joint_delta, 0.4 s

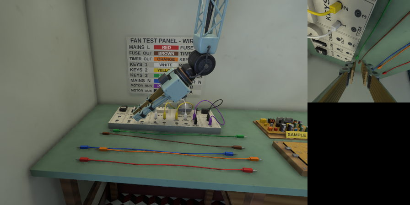R joints 73 57 113 95 46 1, 481 -657 100, 74 3 -68, -19 97 -16, 20. Torso joints 241. Base. Camera 361 2 416, 8 -93 -36, -100 -8 1

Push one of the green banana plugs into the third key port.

R516566493573623527500 B500500500
